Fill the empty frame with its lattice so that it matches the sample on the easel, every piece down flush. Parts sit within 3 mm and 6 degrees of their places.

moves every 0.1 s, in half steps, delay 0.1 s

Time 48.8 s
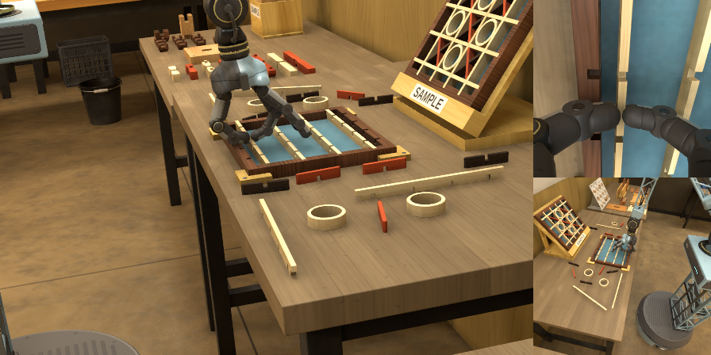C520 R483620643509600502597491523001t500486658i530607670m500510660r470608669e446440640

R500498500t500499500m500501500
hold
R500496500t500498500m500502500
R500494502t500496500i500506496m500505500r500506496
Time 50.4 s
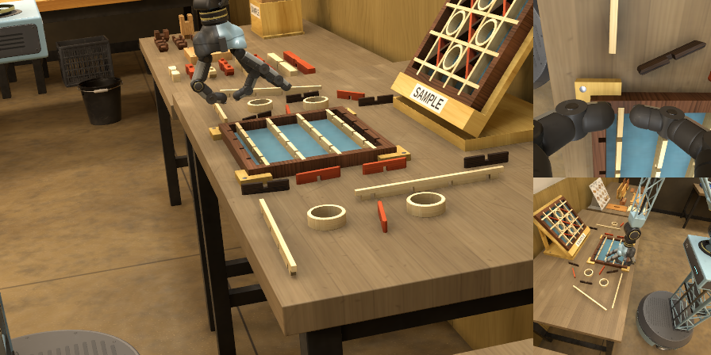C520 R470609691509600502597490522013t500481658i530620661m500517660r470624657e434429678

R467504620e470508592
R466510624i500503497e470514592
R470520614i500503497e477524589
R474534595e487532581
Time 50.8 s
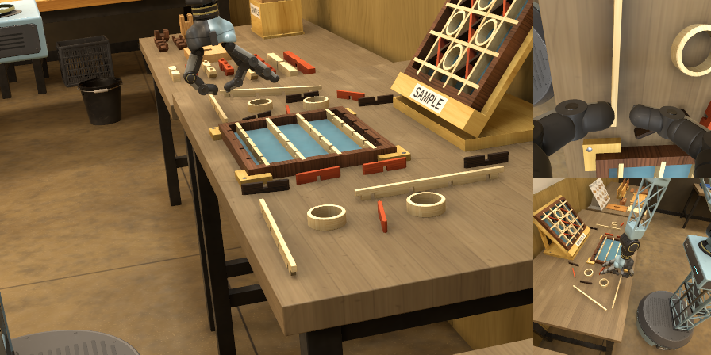C520 R464610717509600502597490521013t500481658i530619662m500517660r470624657e428431697

R483540566502500500500i500506494e498536565
R490540533
R498530510
hold
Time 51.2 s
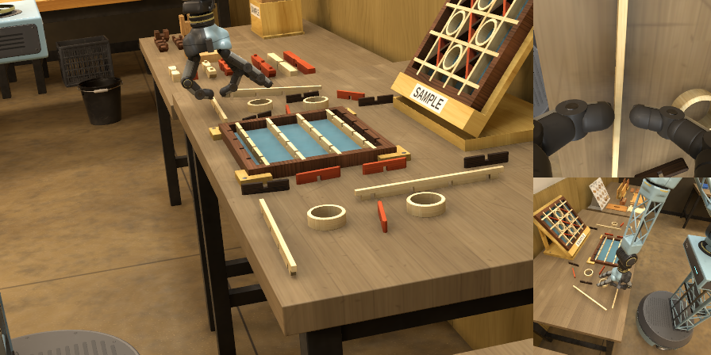C520 R460617732509600502597491521013t500481658i530618663m500517660r470624657e427438712

hold
hold
hold
R500510500t500504500m500496500
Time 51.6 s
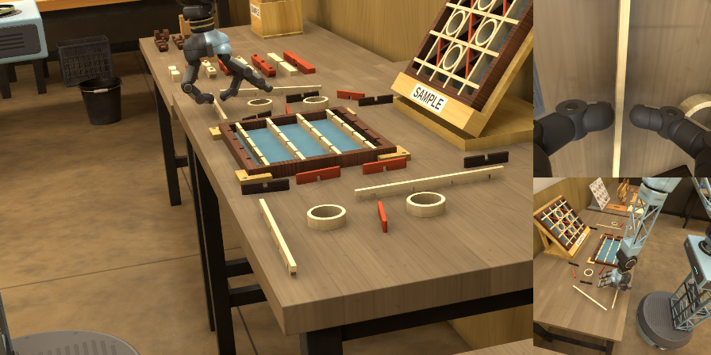C520 R460619732509600502597491521013t500481658i530619662m500517660r470624657e428439713

R498520500t500505500m500495500
R498518500t500505500m500495500
Rt500504500m500495500
Rt500504500m500495500
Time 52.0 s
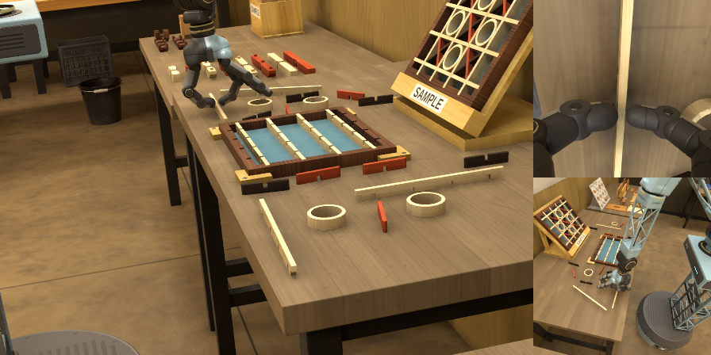C520 R460622732509600502597491521005t500485658i530619662m500513660r470624657e429442714

Rt500504500m500495500
Rt500499500m500499500
Rt500501498i500504496m500496497r500498502
Ri500501499r500494505
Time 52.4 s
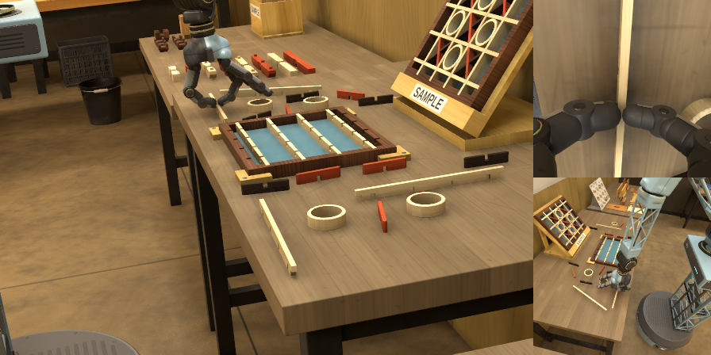C520 R460622732509600502597491521001t500486659i530619662m500510661r470624657e429442714

Rt500503498i500499500m500496497r500493506
R500494500i500499501m500496498r500492506
R500472500r500492506
R503450496500504500500i500501499r500492506
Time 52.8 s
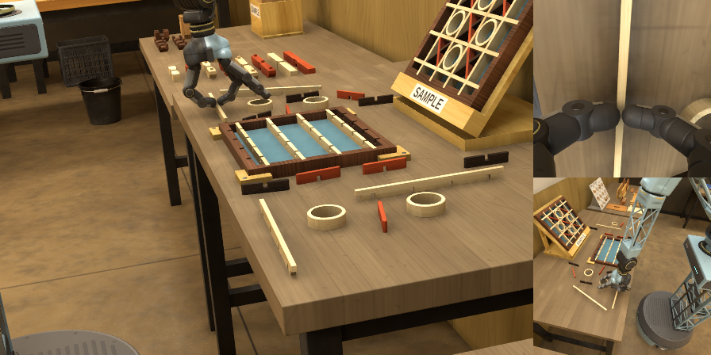C520 R460621732509600502597491521001t500486658i530614666m500510660r470617663e429441714

R517444477500522500500r500493505
R533452455500540500500
R546468440500550502500i500498501
R551480434500552502500i500496502
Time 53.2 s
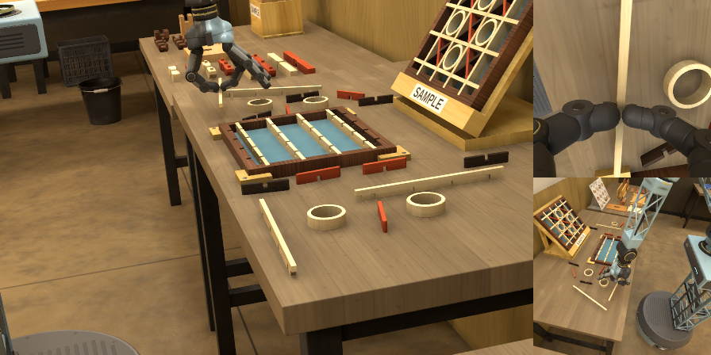C520 R464611726510600501600490502001t500486658i530615665m500510660r470609669e425434707

R554490431500554500500
R554494431500554500500i500495503
R554498431500552500500
R554500431498552500500
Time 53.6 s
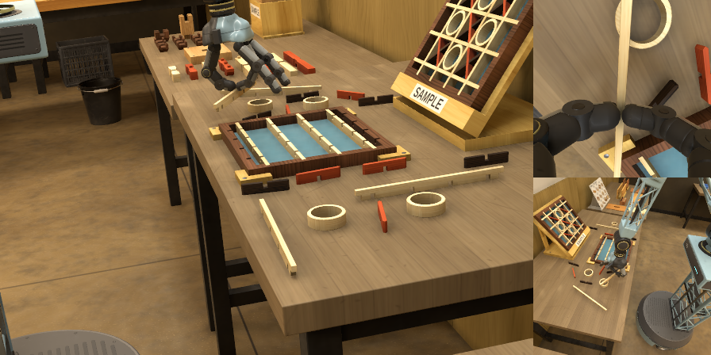C520 R475609711508600498593491464001t500486658i530610668m500510660r470609669e429432699

R554500429498552500500
R553500433500552498500
R552500428500552498500
R554502429498552500500e526514479
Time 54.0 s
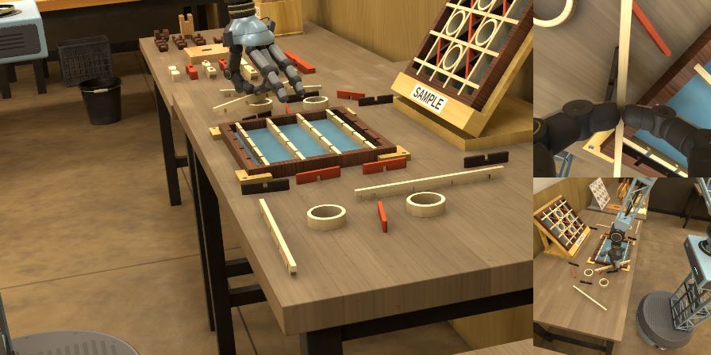C520 R486609697507600495573491432001t500486658i530608669m500510660r470609669e434434694

R554504431498552500500e528518479
R553508433498552500500e530522483
R549512436500548498500e529526487
R541516445500542498500e528528491
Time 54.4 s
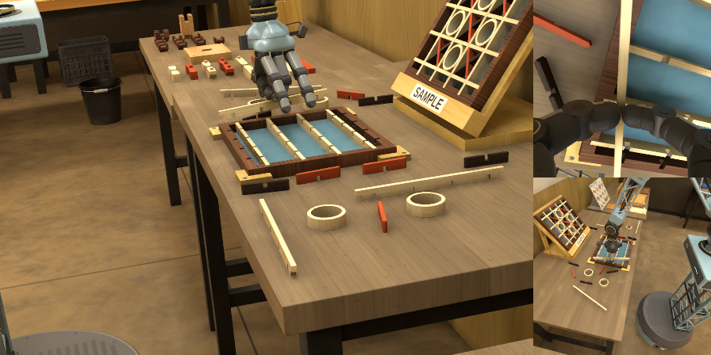C520 R497610682504600492542491410001t500486658i530608669m500510660r470609669e440438690

R528522460498532500500e525528497
R516524481498520500500e520526502
R505518495e511516504
Re504504503
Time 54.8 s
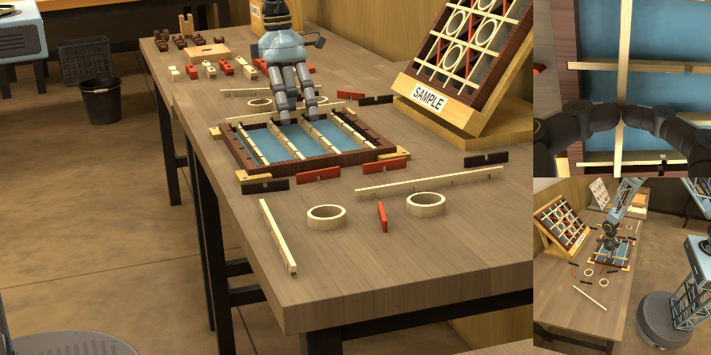C520 R502614675503600491523491403001t500486658i530608669m500510660r470609669e445444688

hold
hold
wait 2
R498502498500502500500
R500506498
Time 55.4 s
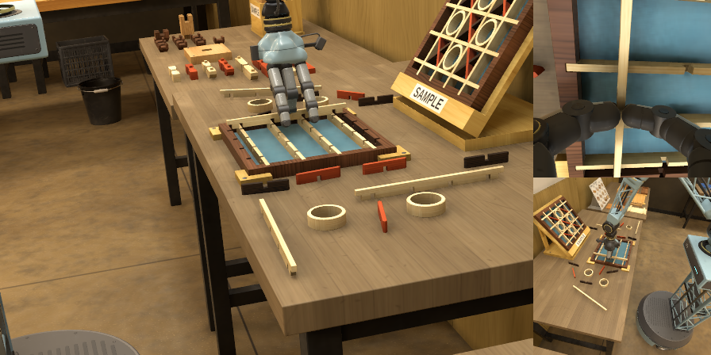C520 R502615675503600491523491403001t500486658i530608669m500510660r470609669e446445688

R500510500
R500512500
R498512500
R500512498
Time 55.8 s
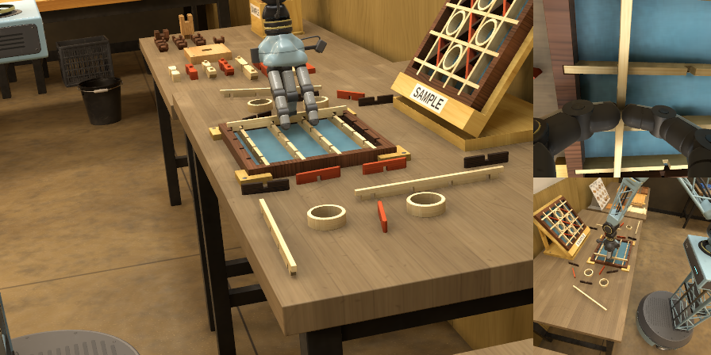C520 R502616675503600491523491403001t500486658i530608669m500510660r470609669e447446689

R500510498
R500510500
R500512500
R500512500
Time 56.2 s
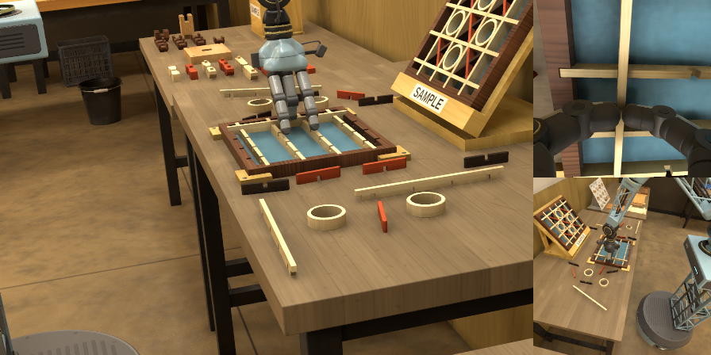C520 R502619675503600491523491403001t500486658i530608669m500510660r470609669e448448689

hold
hold
R498500500502500500500
Rt500501499m500498499
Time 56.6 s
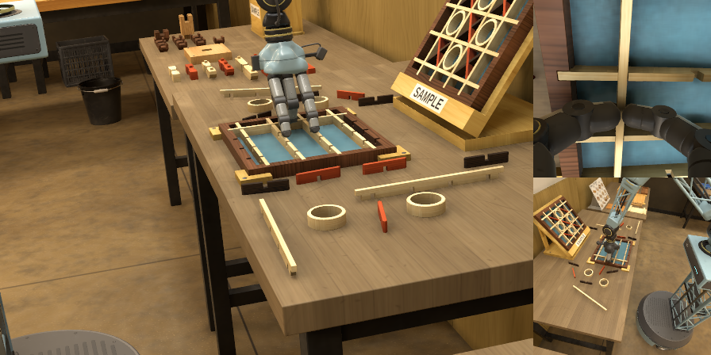C520 R502620675503600491523490403001t500486658i530608669m500510660r470609669e449449689

R500498500t500499500m500500499
R500498500m500501500
Rt500498500
R500496498m500502500
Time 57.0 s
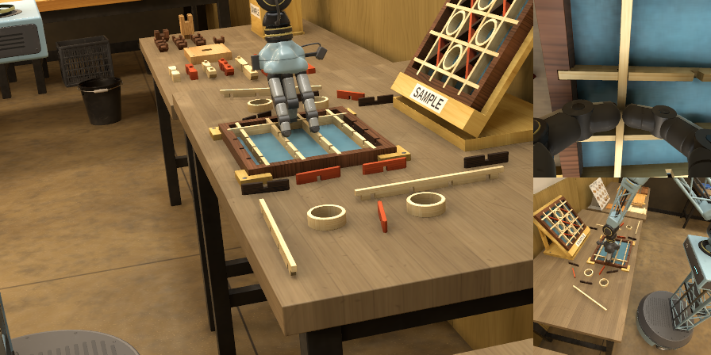C520 R502620675503600491523491403001t500486658i530608669m500510660r470609669e449448688

R500492500t500497500m500503500
R499486506t500495500i500503498m500506500r500503498
R496466530500504500500t500496500i500509494r500509494
R493448560500510500500t500498500i500512491r500512491
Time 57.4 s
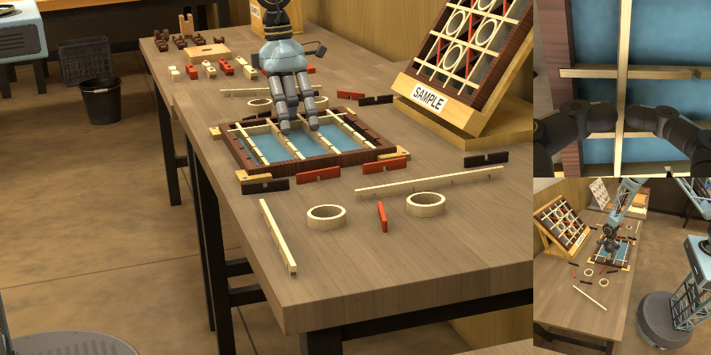C520 R502618675503600492523491403007t500483658i530608669m500513660r470609669e448447688

R488450597500514500500i500512491r500511491
R485468623500516500500i500508493r500508494
R485486635498516500500i500505496r500505496
R484496639498516502500i500503498
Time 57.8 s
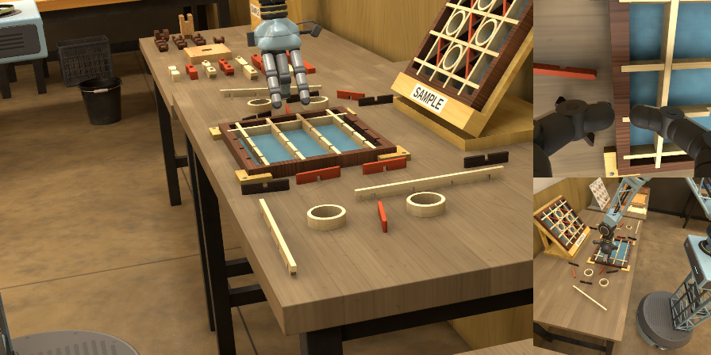C520 R500609693503600492514492401013t500481658i530622659m500517660r470622659e438442701

R484500639500516500500r500501499
R484500639502516500500
R482500637502516500500
R482502639500516500500
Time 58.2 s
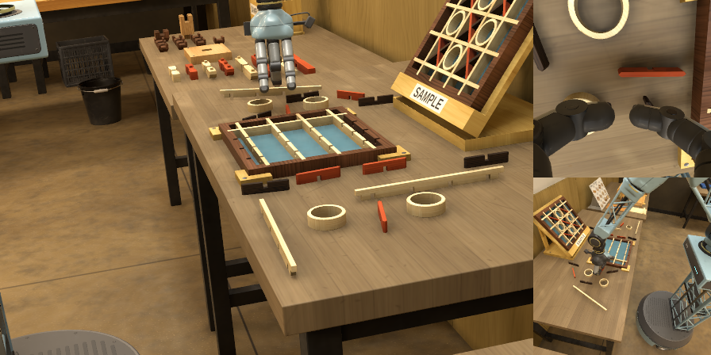C520 R497609722501600491502491400013t500481658i530625657m500517660r470624658e429446720

R484506637500516500500
R483514635500514500500
R486524617502514500500
R488536595502512500500
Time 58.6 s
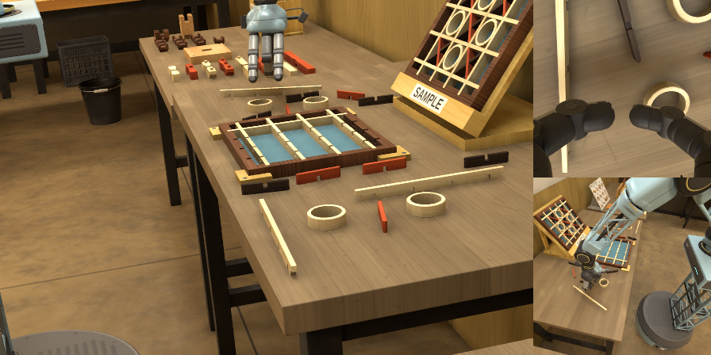C520 R493610751500600491490491401013t500481658i530625657m500517660r470624657e421454736

R493542558502508498500
R498540524502504498500
R499524504
hold
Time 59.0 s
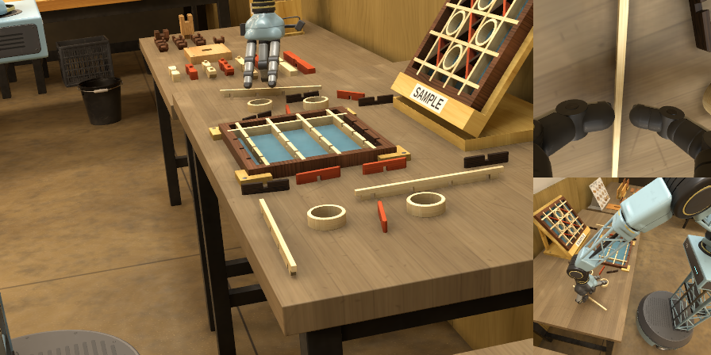C520 R492618765500600492483492402013t500481658i530625657m500517660r470624657e419464745

R500500498500500500500
hold
hold
R500510500t500502500m500498500
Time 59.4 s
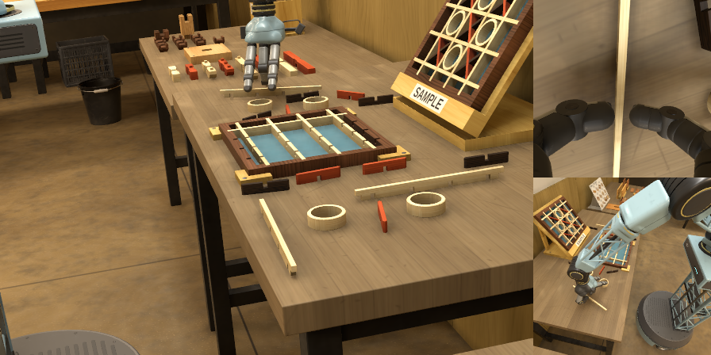C520 R492619765500600492483492402013t500481658i530625657m500517660r470624657e420464745

R500520500t500505500m500495500
R500518500m500495500
Rt500505500m500495500
Rt500504500m500495500
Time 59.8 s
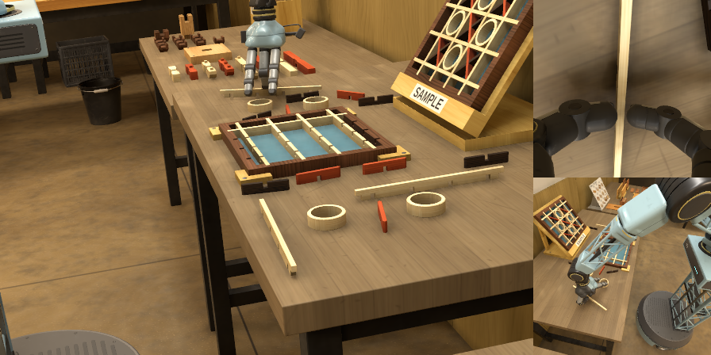C520 R492622765499600492483492402006t500484658i530625657m500513660r470624657e420466745

Rt500504500m500495500
Rt500504500m500496500
Rt500500499i500499501m500497498r500499501
Rt500501498i500496503m500496497r500493506
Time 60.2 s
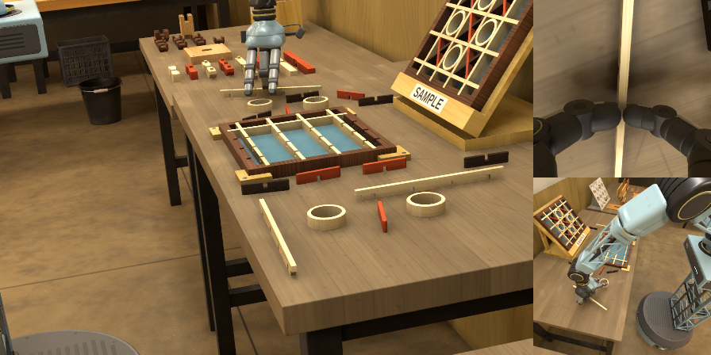C520 R492621765500600492483492402000t500487659i530625657m500511661r470624657e420466745

Ri500494505
R500496498i500494505r500492506
R500474500i500492506r500492506
R501448494i500493505r500492505
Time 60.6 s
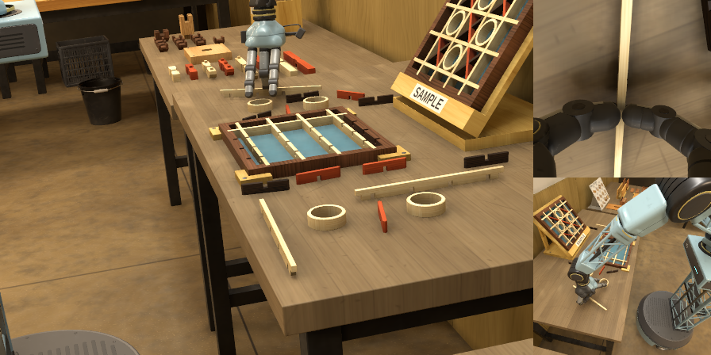C520 R492621765500600492483492402001t500486658i530619662m500510660r470618663e420466745

R505436464500496500500i500494504r500493505
R508440426500490500500i500495503m500497498
R515460399500488500500i500495503
R515478387500488502500
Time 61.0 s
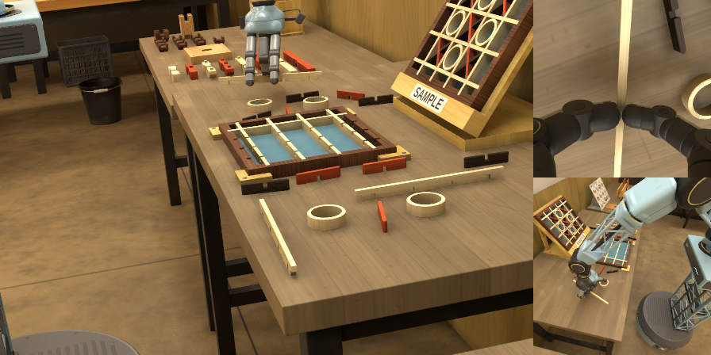C520 R493610757500600492486492401001t500486658i530612667m500510660r470610668e419456740

R516492383500488502500
R516496381500488500500
R517498379500488500500e539474432
R516498381498488500500e540478430
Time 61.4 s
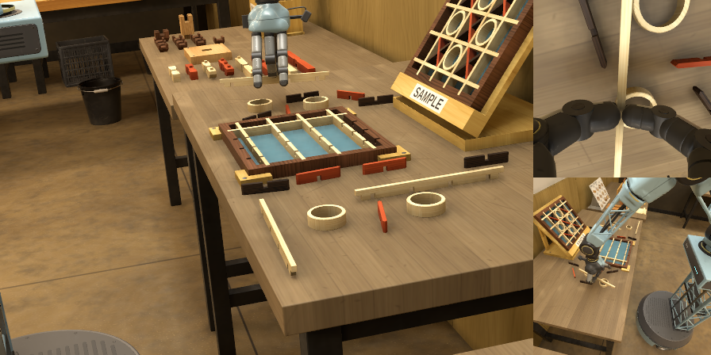C520 R496607733501600492495492400001t500486658i530608669m500510660r470609669e425448727

R518500383498488500500e537480432
R516498383500488500500e535484431
R514500381500488502500e536486429
R516500381498488502500
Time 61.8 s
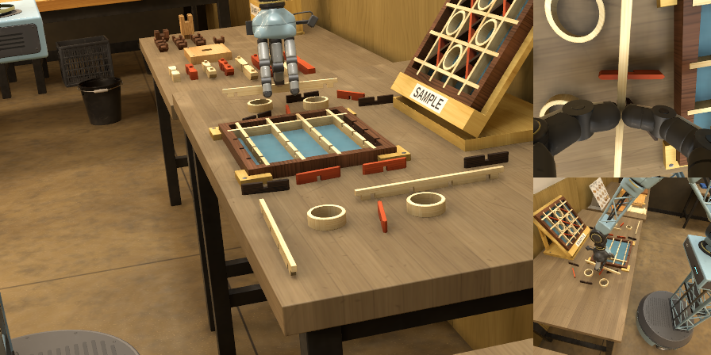C520 R499607709502600492504492400001t500486658i530608669m500510660r470609669e433444712

R516500381498490500500
R516500383500490500500
R516502381500488500500
R518506383500488500500
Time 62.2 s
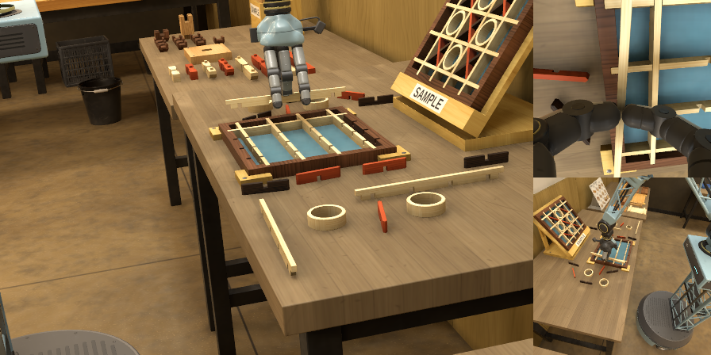C520 R502607684502600491513491401001t500486658i530608669m500510660r470609669e440441696

R514514393500490500500
R511522408500490500500
R507530440
R504530470498496500500
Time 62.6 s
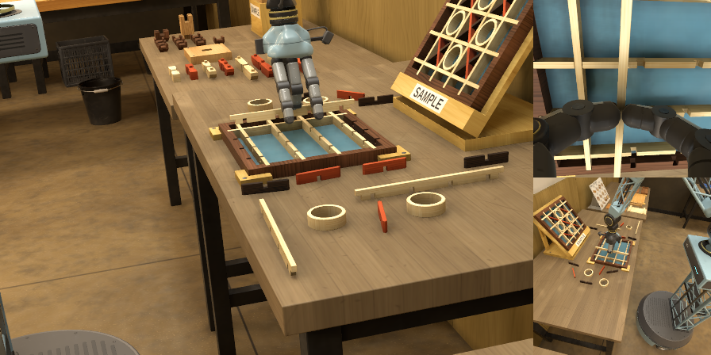C520 R505610662503600492521491403001t500486658i530608669m500510660r470609669e446442680

R501520492
hold
hold
hold
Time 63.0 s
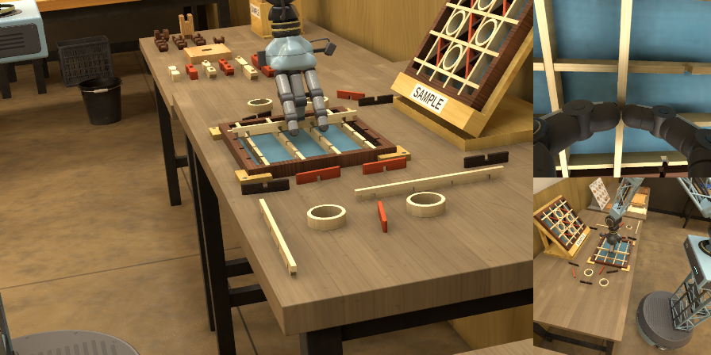C520 R506615658503600491523491403001t500486658i530608669m500510660r470609669e449445678

R500500500
hold
R500502500
R500506500
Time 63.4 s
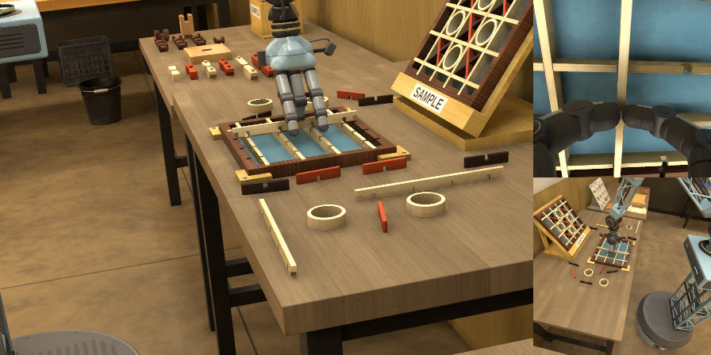C520 R506615658503600491523491403001t500486658i530608669m500510660r470609669e449445678

R500510500
R498512500
R500512500
R500512500
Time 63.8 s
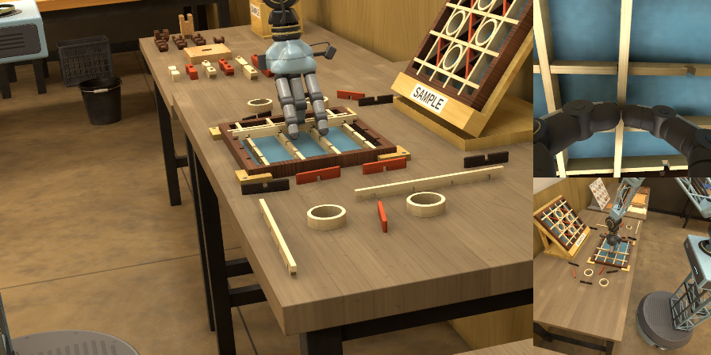C520 R506617658503600491523491403001t500486658i530608669m500510660r470609669e450447678

R500512500
R500512500
R500510498
R500510498
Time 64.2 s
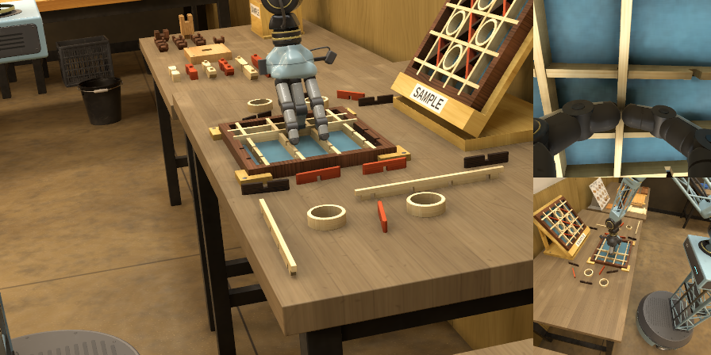C520 R506619657503600491523491403001t500486658i530608669m500510660r470609669e452449678

hold
hold
R500500500502500500500m500498499
Rt500501499m500499499
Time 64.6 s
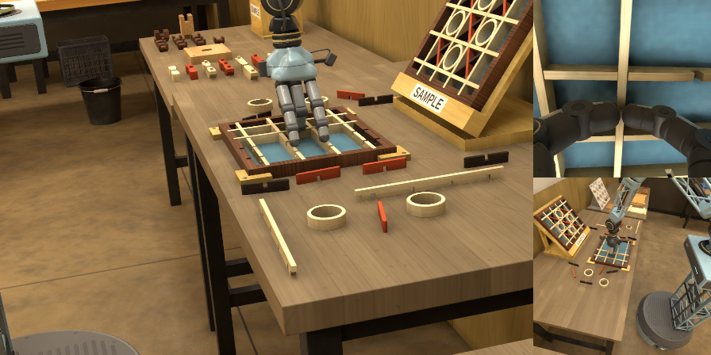C520 R506620657503600490523490403001t500486658i530609669m500510660r470609669e452450679

R500498500t500499500m500501500
hold
R500498500m500501500
R500496498t500498500m500502500
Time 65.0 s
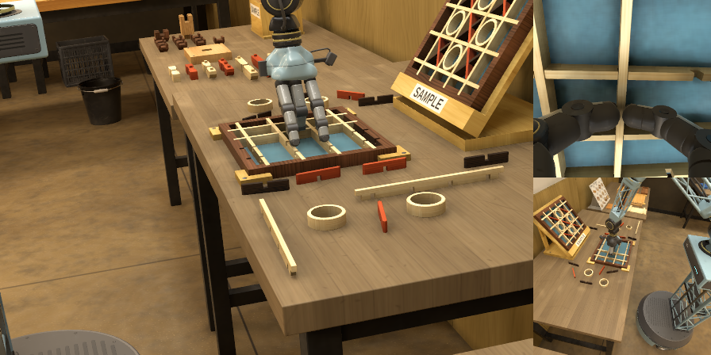C520 R506620657503600491523491403002t500485658i530608669m500511660r470609669e452449678

R500492500t500497500m500503500
R501486496t500495500i500505497m500506500r500505496
R514466478t500497500i500511493r500510493
R531446455t500498500i500512491r500512491
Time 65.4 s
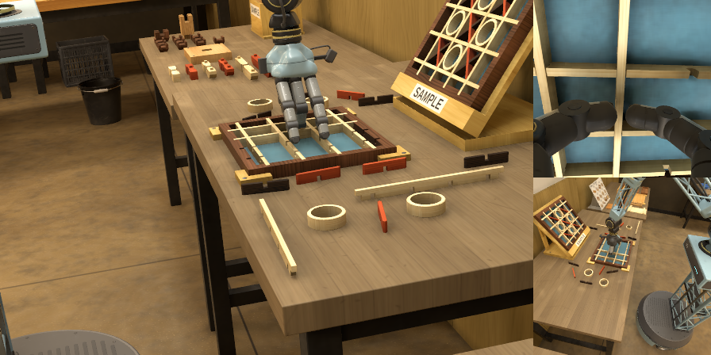C520 R506618657503600491523491403009t500482658i530610668m500515660r470611668e451448677

R551448424i500510492r500510492
R564466400i500505495r500507494e513504431
R574486388i500503497e527522424
R575494384e531534424
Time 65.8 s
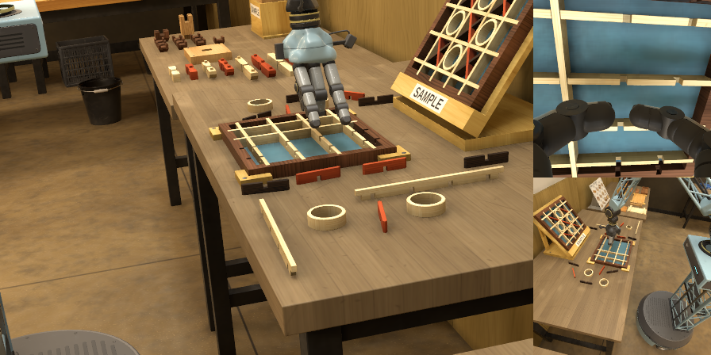C520 R517608640503600491523491403012t500481658i530618663m500517660r470623659e451445668

R575498386e532540429
R574500388i500504497r500501499e529544430
R576500388i500505496e529548430
R575500386
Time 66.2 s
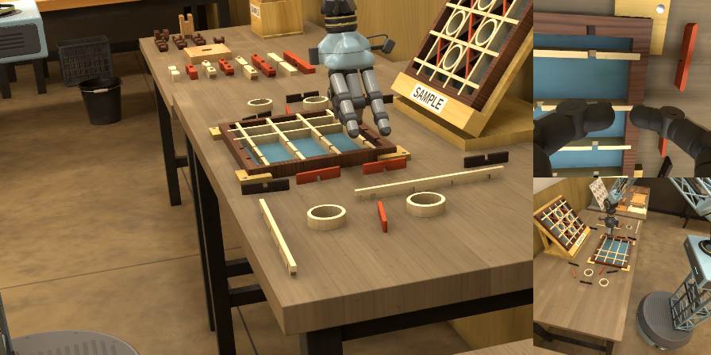C520 R533608616502600491523491403013t500481658i530617664m500517660r470624657e458454653

R575500386i500505496
R575502386i500505496
R574508388
R571514391
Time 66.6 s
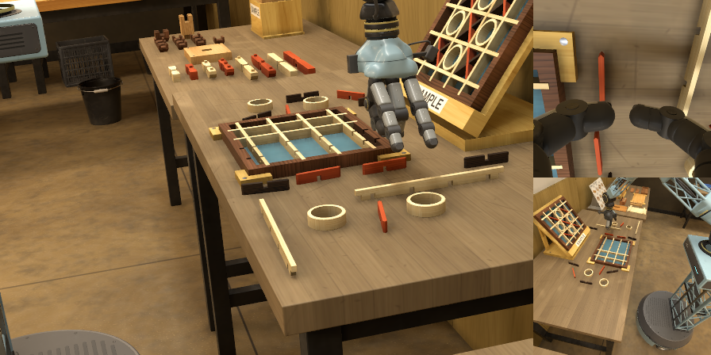C520 R548608592502600491523491403013t500481658i530623659m500517660r470624657e464467638

R563528404
R551540424
R529546457
R513540484
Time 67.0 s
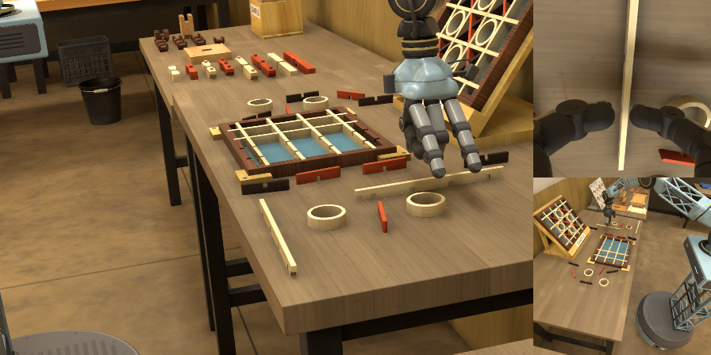C520 R560614574501600492523491403013t500481658i530625657m500517660r470625657e469486625

R502524498
hold
hold
hold
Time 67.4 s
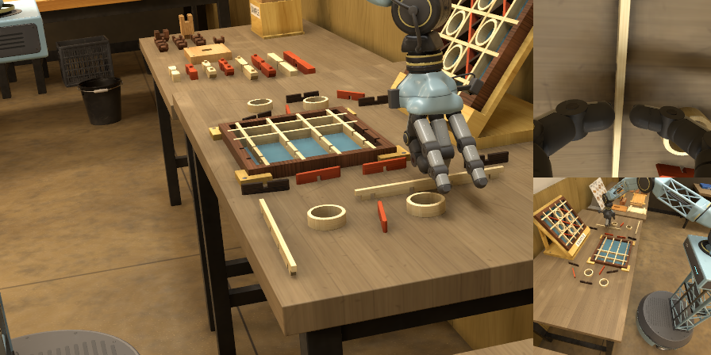C520 R561619573502600491523491403013t500481658i530625657m500517660r470625657e470492623

hold
R500510500t500502500m500498500
R500518500t500505500m500495500
R500516500
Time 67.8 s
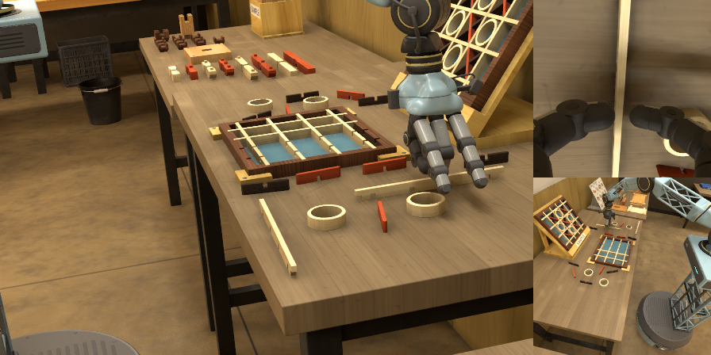C520 R561620573502600491523491403011t500482658i530625657m500516660r470625657e470492623

R502506500t500505500m500495500
Rt500504500m500495500
Rt500504500m500495500
Rt500501500m500499500
